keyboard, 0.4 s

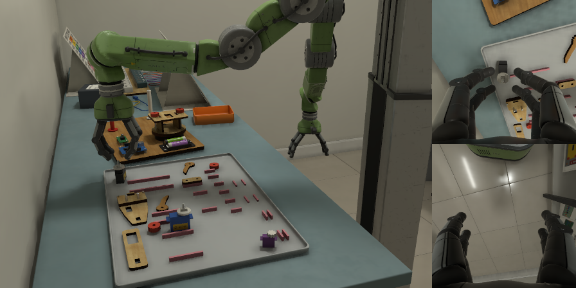R 362 713 1721, 0 100 0, -100 0 -6, 126, tips 18 -74 147, 18 74 147, -18 74 147, -18 -74 147. L -258 411 1035, 0 100 0, 100 0 2, 32, tips 18 24 146, 18 -24 146, -18 -23 147, -18 24 147. Base. Camera 1314, -1 36 93, 100 3 0

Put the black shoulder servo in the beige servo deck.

L> a2 f15 s1 q1
